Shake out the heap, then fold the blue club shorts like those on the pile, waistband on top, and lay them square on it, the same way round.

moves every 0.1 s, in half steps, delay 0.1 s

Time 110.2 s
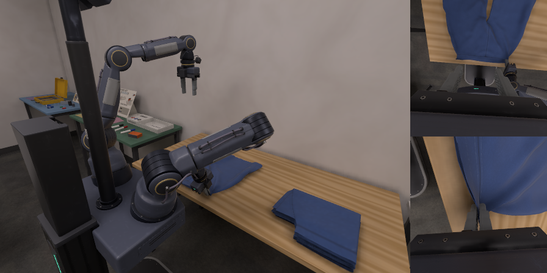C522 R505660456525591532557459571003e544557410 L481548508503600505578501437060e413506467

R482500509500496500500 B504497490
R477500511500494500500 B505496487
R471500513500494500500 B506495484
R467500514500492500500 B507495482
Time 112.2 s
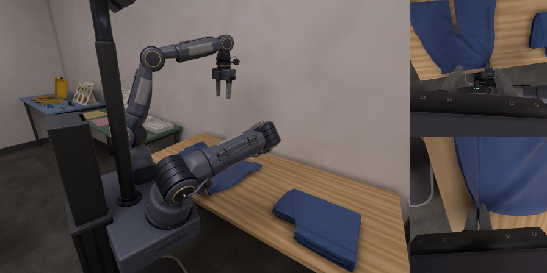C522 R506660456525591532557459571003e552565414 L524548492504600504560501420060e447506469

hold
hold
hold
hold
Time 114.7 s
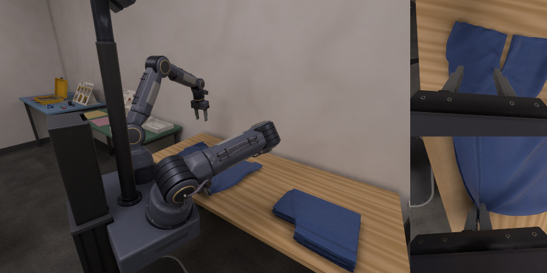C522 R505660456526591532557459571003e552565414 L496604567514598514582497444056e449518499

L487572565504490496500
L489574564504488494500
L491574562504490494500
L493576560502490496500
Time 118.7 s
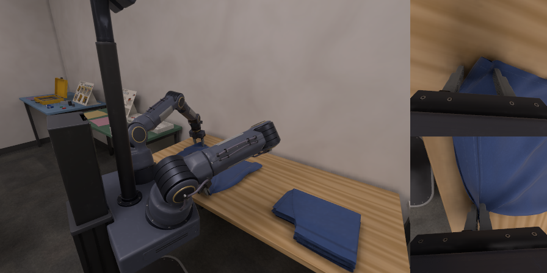C522 R505660456526591531557459571003e552565414 L492662599516597519589495454047e458560528

L502500496500500498497
hold
L502500496498500500492
hold
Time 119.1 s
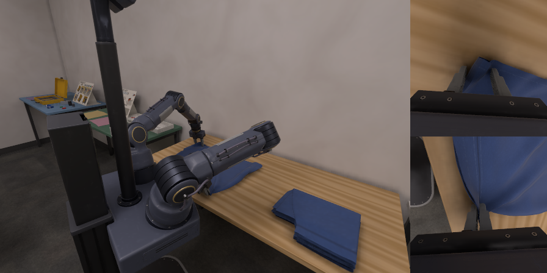C522 R505660456526591531557459571003e552565414 L492662599516597519589495454037e458560528

hold
hold
L500500498500500498492
hold
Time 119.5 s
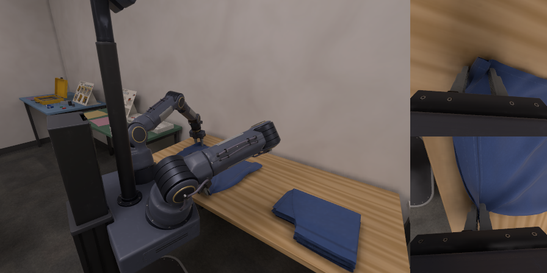C522 R505660456526591531557459571003e552565414 L492662599516597519589494454030e458561528

L498500498
hold
L498500498500500500492
hold
hold
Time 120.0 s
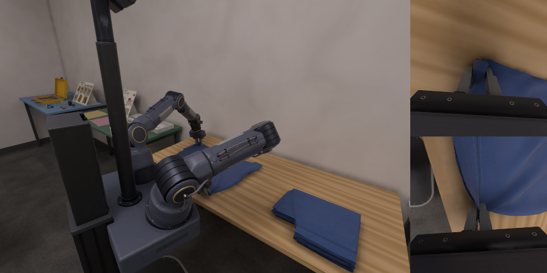C522 R505660456526591532557459571003e552565414 L493662599517597518589493454022e458560528

L498500498502500502500
L498500498502500502492
hold
hold
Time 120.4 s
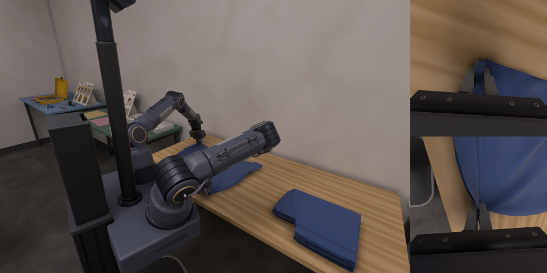C522 R505660456526591532557459571003e552565414 L493662599516597519589494454014e458560528

hold
L496500500500500500494
hold
L498502498
hold
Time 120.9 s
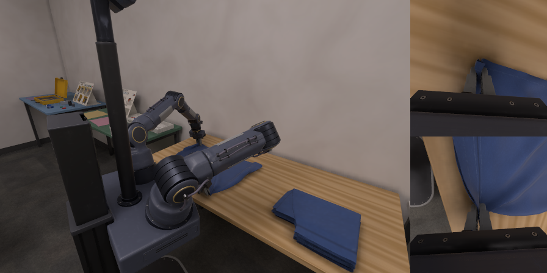C522 R505660456526591532557459571003e552565414 L492662599516597519589494454008e458560528

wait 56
L498490498
L498476498
L498460498500500500495
L498450498
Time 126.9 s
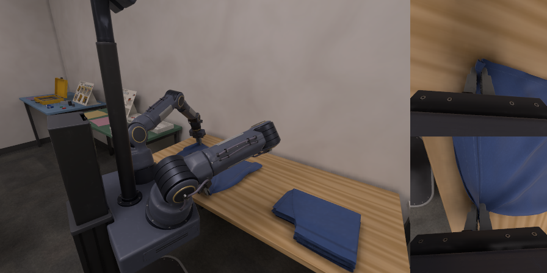C522 R505660456526591531557459571003e552565414 L492658599516597519589494454007e458557527

L496446500
L496448500
L496460500
L496474500500502498500
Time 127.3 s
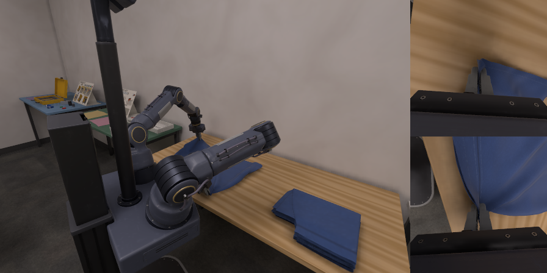C522 R505660456526591531557459571003e552565414 L492648599516597519589494454003e456552525

L494492504494508490500
L490506506489514481500
L486518507485518475500
L486524507485518473500
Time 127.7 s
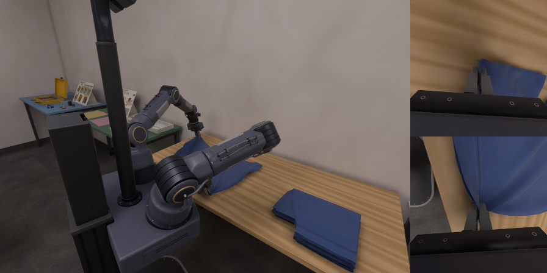C522 R505660456526591532557459571003e552565414 L490649600528595510583481447003e448555530

L488528505487514477500
L494530500491512482500
L498532496
L498532496
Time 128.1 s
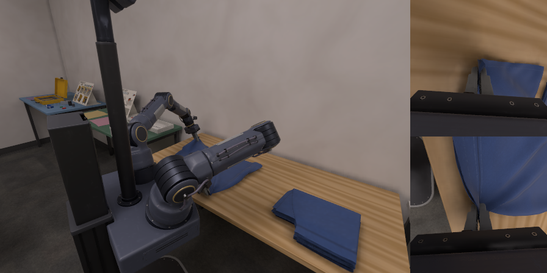C522 R505660456526591531557459571003e552565414 L488656601541591501575467442003e441564536

L500526496
L500518498
L500508498
hold
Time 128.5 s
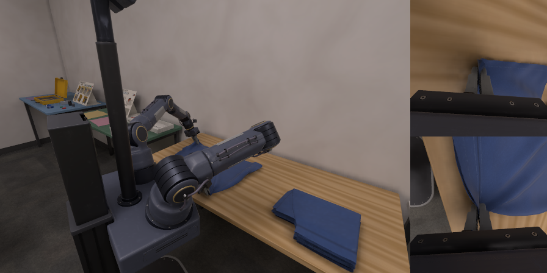C522 R505660456526591531557459571003e552565414 L488661601541591501575467442003e442567537

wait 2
L498496498500500500511
L498496498500500500523
L498494498
L498494498500500500531
L496492496
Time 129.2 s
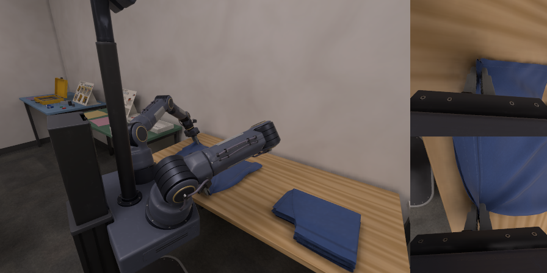C522 R505660456526591531557459571003e552565414 L488660601541591501575467443022e441567537

L496490496500500500516
L494486498
L494482498
L492474500502502502500
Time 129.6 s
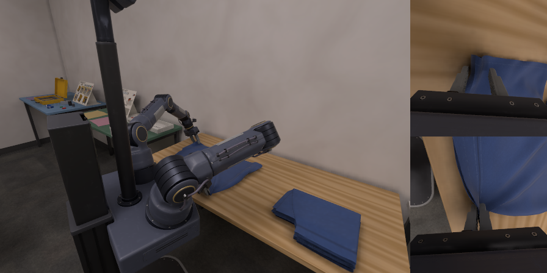C522 R505660456526591531557459571003e552565414 L487658601541591501575467443038e441565536

L492468500504502504500
L492456500506504506500
L492444500508504510504
L490434498509506512500e519450477
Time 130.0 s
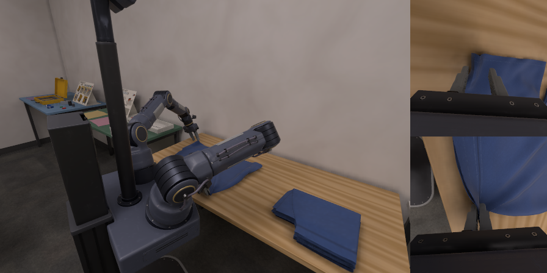C522 R505660456526591531557459571003e552565414 L485650602536593503575473440038e441558534

L490426496511506515506e521444471
L492430492509504514500e515450473
L495438488507502512508e511456477
L501444484506500510500
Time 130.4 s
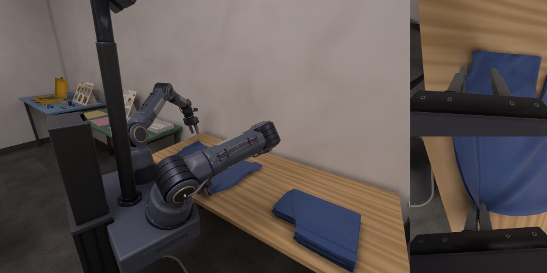C522 R505660456526591531557459571003e552565414 L484636601527596509575484436046e444546528

L507446478504500510500
L515446471504498510500
L522448465504498510504
L530450457504498508500
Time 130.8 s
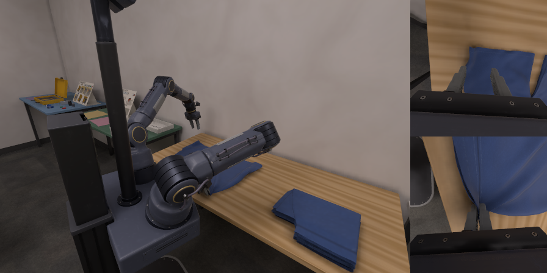C522 R505660456526591531557459571003e552565414 L487625595520597512577492436050e447537521

L536452452504498508500
L543456446504498508500
L549460440504498510504
L553462437504498510500
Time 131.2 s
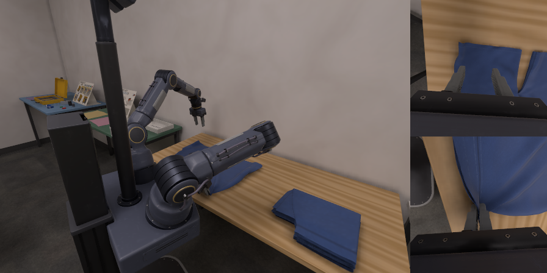C522 R505660456526591531557459571003e552565414 L496616585514598515578498437054e452529512

L560466429504500508500
L564470423504498508500
L568474421504498508504
L564482425504498508500
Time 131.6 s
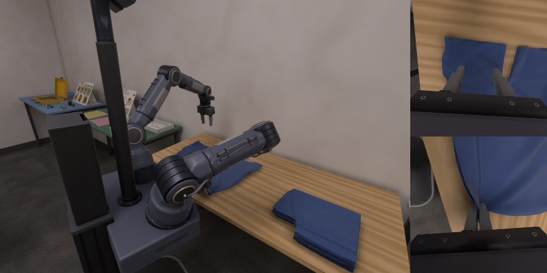C522 R505660456526591531557459571003e552565414 L509610570508598518579505438058e459524501

L553488439502498506500
L542494450502500504500
L530496465502500504500
L515496479
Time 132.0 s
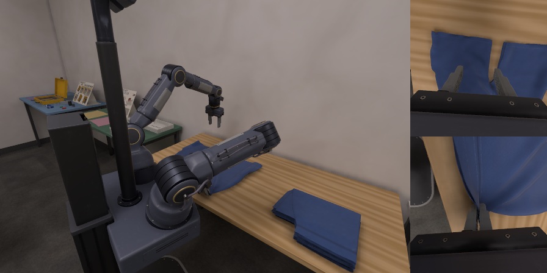C522 R505660456526591532557459571003e552565414 L519608559504598519579509439058e465524495

L504498490500500500503
hold
L498498500
hold
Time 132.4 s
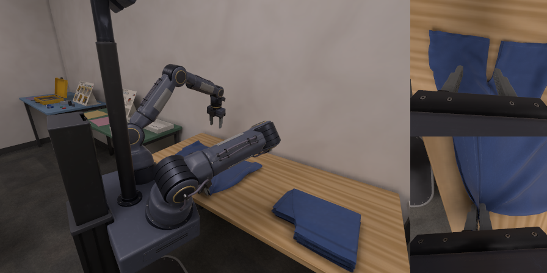C522 R505660456526591532557459571003e552565414 L519608558504598519579509439060e465524494

hold
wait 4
L498500498
hold
hold
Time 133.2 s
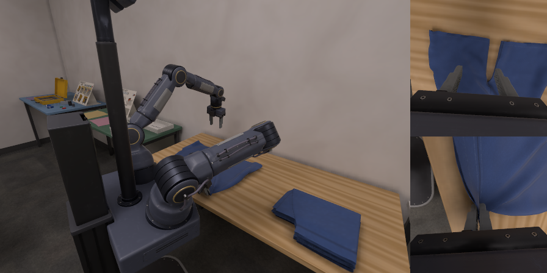C522 R505660456526591532557459571003e552565414 L519608558504598519579509439061e465524494

hold
L513500489
L529502477502502498500
L548504464504504494500
L558506455506504492500
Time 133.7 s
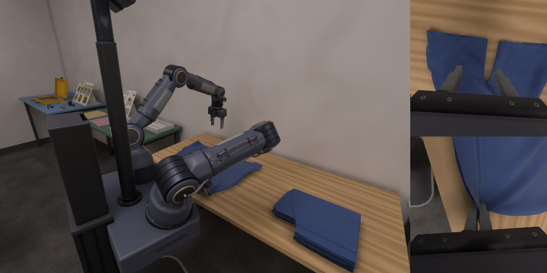C522 R505660456526591532557459571003e552565414 L523609556505598520578509438061e467524492

L575516446506504492500
L587524440508506490500e548522462
L591530440508508490500
L587534442510508490500
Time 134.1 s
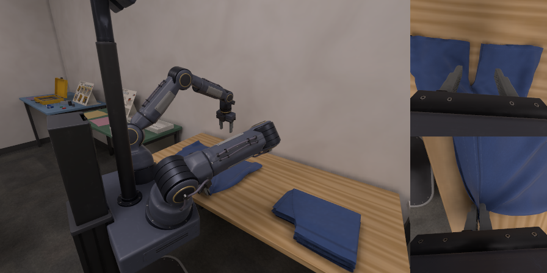C522 R505660456526591532557459571003e552565414 L540613544512596525576507436061e476528485

L581540450510506490500
L578544452509506488500
L576550456509506488500
L574552460509506488500
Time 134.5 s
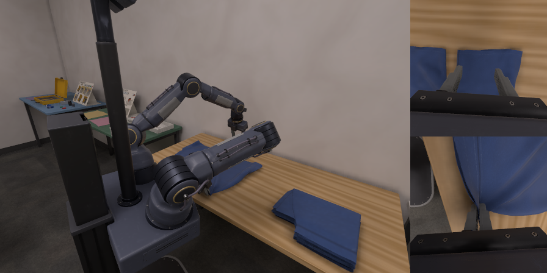C522 R505660456526591532557459571003e552565414 L557622534520593530574506433061e486536479

L570554463508508490500
L566556465508508490500
L561560471506504492500
L555566475504502494500
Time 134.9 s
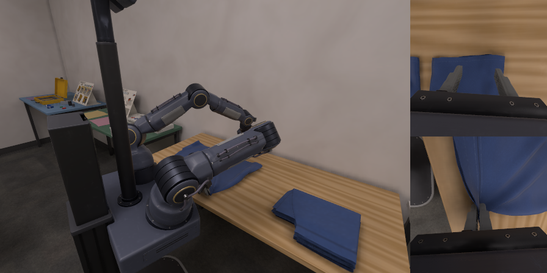C522 R505660456526591532557459571003e552565414 L572634527527590535571506430061e494549474

L545566482
L535560488
L526550491
L518534495
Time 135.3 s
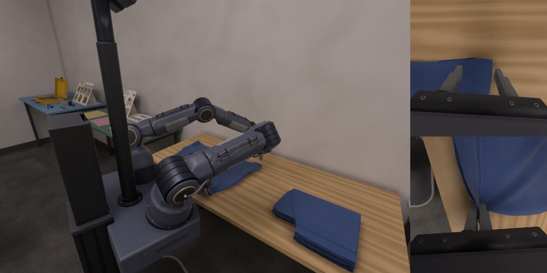C522 R506660456525591532557459571003e552565414 L582648523528589536571506430061e500564474

L508516498
L500504500
hold
hold
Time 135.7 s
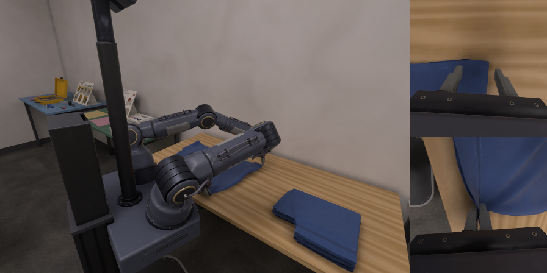C522 R505660456526591532557459571003e552565414 L584651523529589536571506430061e501567474

L498512498
L496526498
L496534498
L498532498
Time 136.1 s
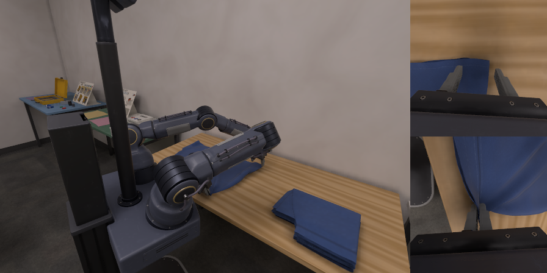C522 R505660456525591532557459571003e552565414 L584656522529589536571506430061e501570474

L498532498
L496530498
L496518498
L498504500
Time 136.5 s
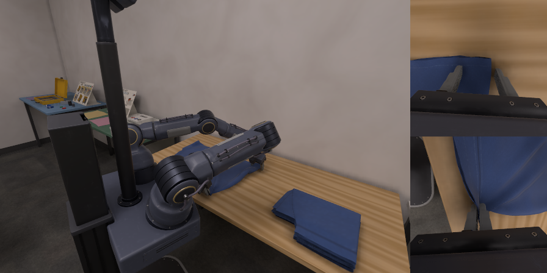C522 R505660456526591532557459571003e552565414 L584661522529589536571505430061e502574474

hold
hold
L498502500500500502493
hold
hold
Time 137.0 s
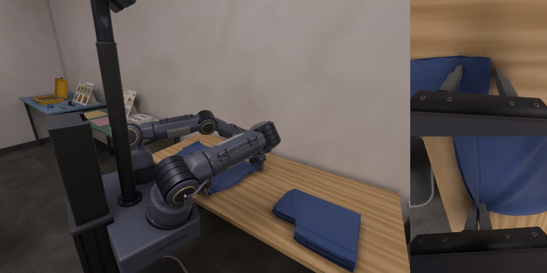C522 R505660456526591532557459571003e552565414 L584661522528589535571506429060e502574475

hold
L496502502502500500497
L496502500500500500490
hold
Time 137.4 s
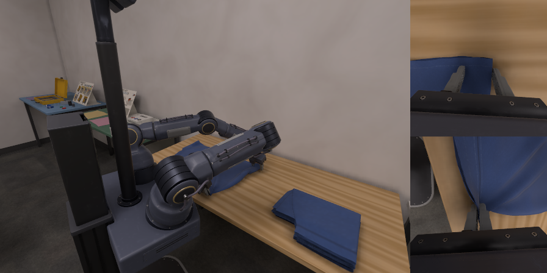C522 R506660456526591532557459571003e552565414 L584662522529589535570505429044e502574475

hold
hold
L498502500500500500493
hold
hold
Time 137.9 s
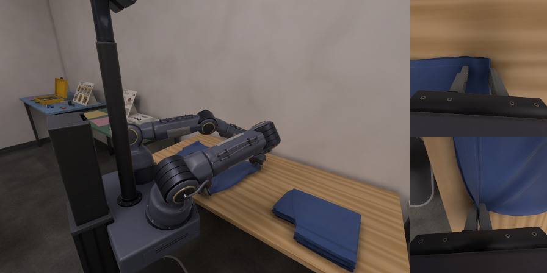C522 R505660456526591532557459571003e552565414 L584662522528589536571506429037e502574475

hold
L498502498500500500490
L498502498500500500490
hold
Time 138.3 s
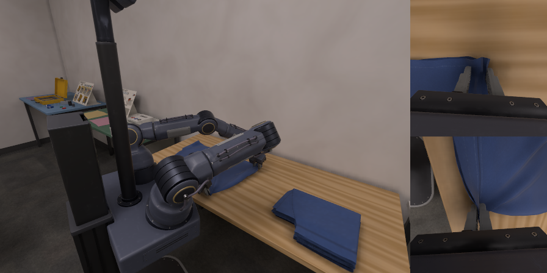C522 R505660456526591532557459571003e552565414 L584661522528589536571506430028e502574474

hold
L498502498498500500493
hold
L498504498
hold
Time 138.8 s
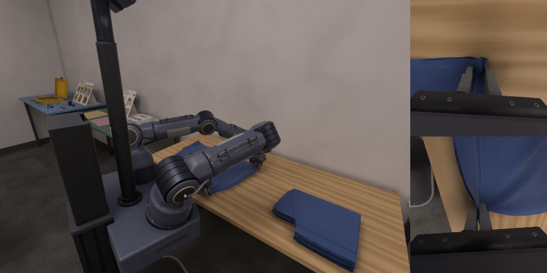C522 R505660456526591532557459571003e552565414 L584661522528589536571506430022e502574475

L498504496500500498490
L498504496500500498490
hold
hold
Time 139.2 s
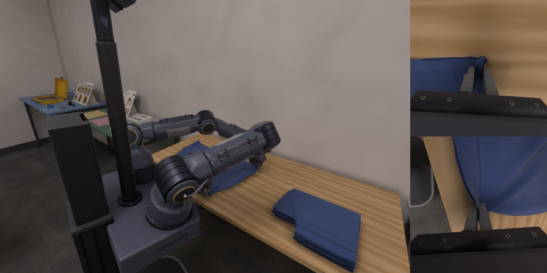C522 R505660456526591532557459571003e552565414 L584661522529589536571506430015e502574474

L498504498498500500492
hold
hold
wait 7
L498506500500502500494
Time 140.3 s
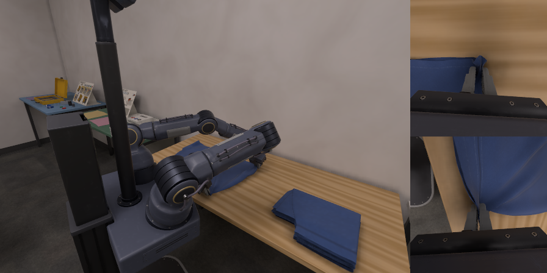C522 R505660456526591532557459571003e552565414 L584661522529589536571506430011e502574474

hold
L498508500500500500495
L498508500498500500495
L498508500498500500495
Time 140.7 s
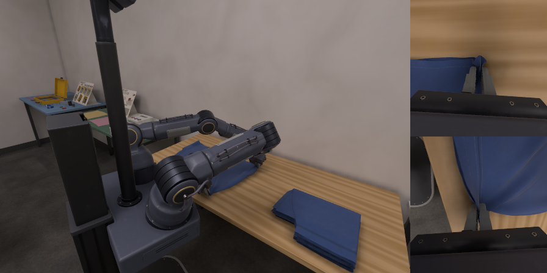C522 R505660456526591532557459571003e552565414 L584661522529589536570506429010e502574474

hold
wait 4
R498496500498496498500 L496502500
R498492500496492498500 L496496500
R496486502496486496500 L496488502500498500500
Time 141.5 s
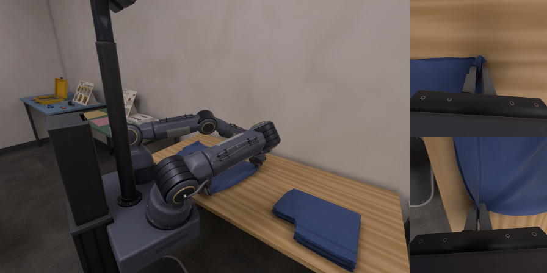C522 R505660456526591531556459572003e552564414 L584661522529589536571506429007e502573474

R496482502494482494500 L496478504
R494478502492476494500 L494468504500498498500
R492474504492472494500 L490462506
R492472506492470492500 L490458506498498498500
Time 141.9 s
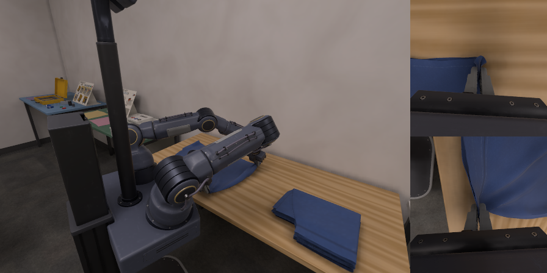C522 R505656457525592531543461581003e550557414 L583656523528589536572505430005e501568474

R492472506490470492500 L488456507498498498490
R492472504490470492500e486466495 L488458507500496498500
R490472506490470492500e488468493 L486456509
R490472506490470492500e486468493 L486456509
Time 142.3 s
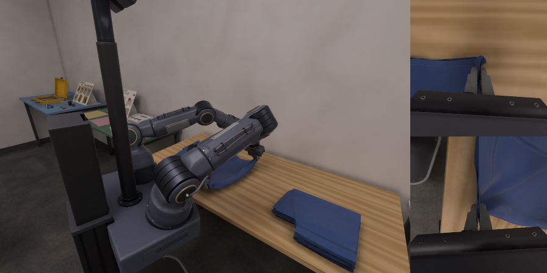C522 R503650458524592530521464591003e546549414 L580648525529589536573504432005e499560474

R490470506490470492500e486466493 L483458511500498498500
R490470506492470492500 L481456513498496498500
R490470508492470492500 L479454515
R488472507490470492500 L477456515500498500500
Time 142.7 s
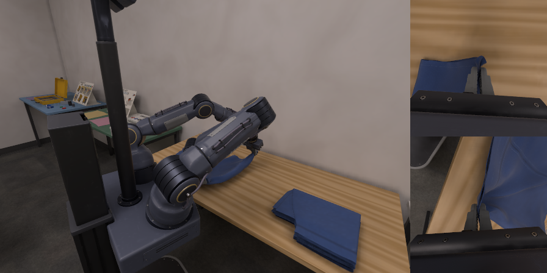C522 R502645459523593530499469595003e543542413 L577639527529589536574503433005e496552475

R486470507490470494500 L477456515500498498500
R486470509492470494500 L475456517500496498500
R486472509492470492500 L473456519
R485474511492470492500 L473458519500498500500
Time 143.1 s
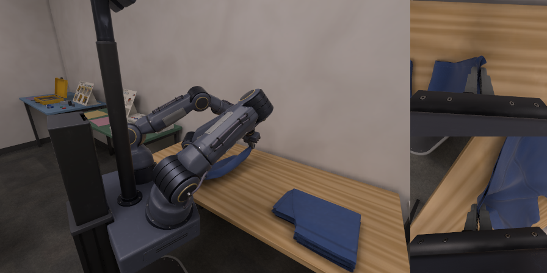C522 R499638461522593529476476594003e539537411 L572630531529589536576502434005e491544476

R485474511492470492500 L471460521500498498500
R483476511492470492500e494492498 L469462523500496498500
R481476513492470492500 L467462524
R481478513492470494500 L467466524500498500500
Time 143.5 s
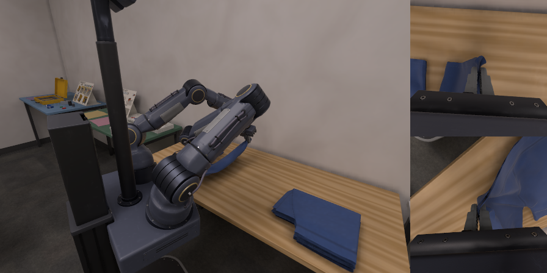C522 R496633464521593529455483588003e537534411 L566622535529588537577501436005e486537478

R479478513492470494500 L465466524500496500500
R481482513492474494500 L467472522
R483486511494478494500 L471476521500498498500
R488490507496484496500 L477484515
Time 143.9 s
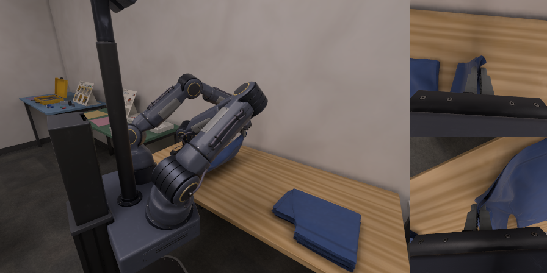C522 R493629467520594528437491577003e535533413 L560616541529588537578501437005e481532480

R490492504496488498500 L486486509
R494494502 L492490504
R498498500500498500500
hold
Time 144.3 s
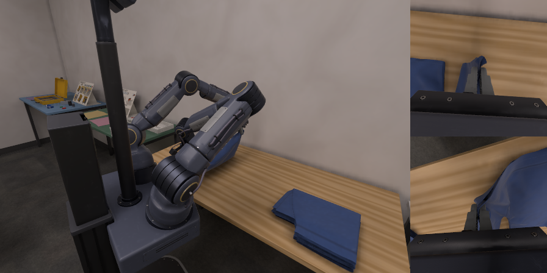C522 R491628468520594527432493573003e534533413 L557613543529588537578501437005e480530481

hold
R498498498
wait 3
B499503500
B497513500
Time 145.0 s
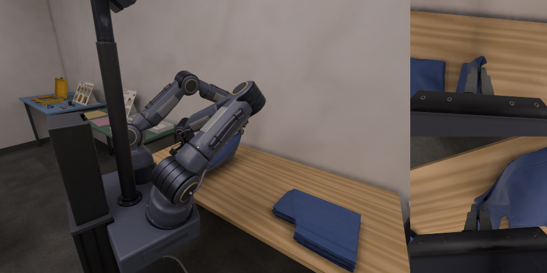C522 R491628468520594528432493573003e534533414 L557613543529588537578501437005e479530481

B493527499
B489540499
B486551500
B485557500
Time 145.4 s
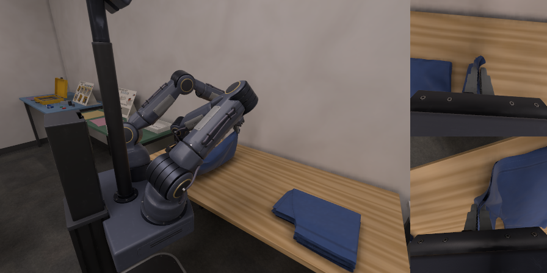C522 R481628476519594528432493573003e522533424 L547613550529588537578501437005e467530491

B484560499
B484558499
B486554500
L500498498 B488545500
